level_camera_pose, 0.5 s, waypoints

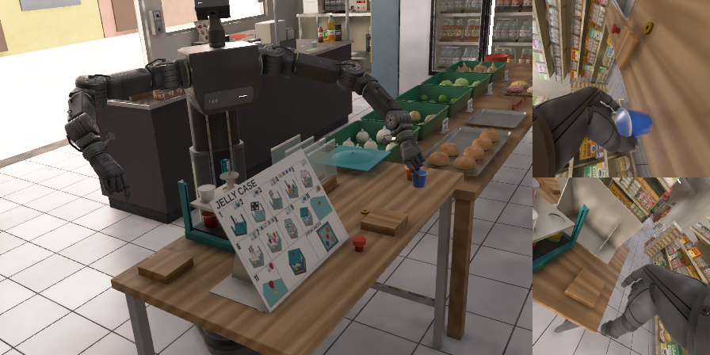R -445 535 1295, 0 100 0, 76 0 -65, 47, tips 13 -2 104, 13 80 105, 5 36 62, -8 34 55, -18 33 50. L 466 681 1644, 48 87 -15, 30 0 95, 29, tips 13 -11 105, 13 -68 105, 5 -38 53, -8 -36 47, -18 -35 42. Base. Camera 763, -3 37 93, 100 8 0
R389634574500600500576500435047t500500500i500500500m500500500r500500500l500500500 L617670661548587485530500595029t500500500i500500500m500500500r500500500l500500500 B500500500

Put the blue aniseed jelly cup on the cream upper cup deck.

Ri501500500r500500499 L590628651543586474551500586015t500491499i500509499r500501501l501501501
